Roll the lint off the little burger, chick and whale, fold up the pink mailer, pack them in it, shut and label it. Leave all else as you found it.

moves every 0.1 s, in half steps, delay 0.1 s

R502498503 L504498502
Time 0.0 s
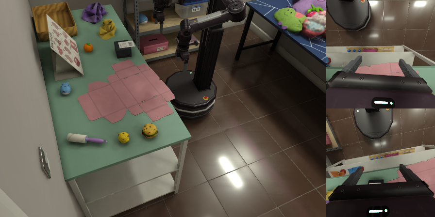C550 R505762665500600500531500405110e544739740 L544779581500600500531500405110e610678578

E490500
E465501
R501500502 E431503
E400504
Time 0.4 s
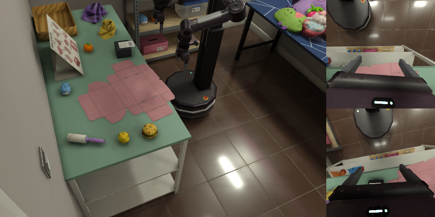C550 R505762665500600500531500405110e544739740 L544779581500600500531500405110e610677578

E382504
E382504
E400504
E433503
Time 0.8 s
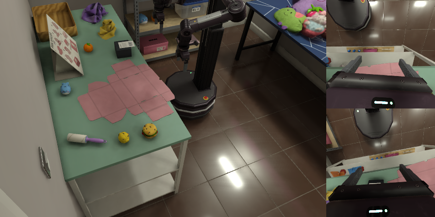C550 R505762665500600500531500405110e544739740 L544779581500600500531500405110e610677578

hold
hold
hold
hold
